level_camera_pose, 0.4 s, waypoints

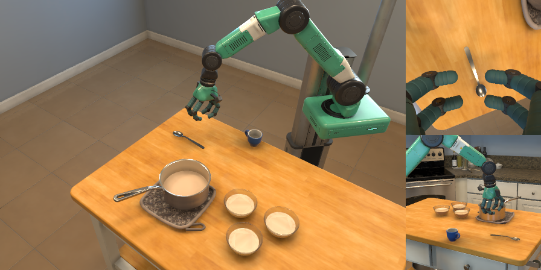R -5 844 1108, -15 98 -11, -79 -19 -58, 31, tips 18 -25 131, 18 22 131, -18 22 131, -18 -22 131. Camera 985, 0 64 76, 100 0 0
R499711527485598489421481442031t500500500i500500500m500500500r500500500

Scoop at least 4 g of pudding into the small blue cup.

R495732526500600499438499422024t500505500i500495498m500495498r500505498
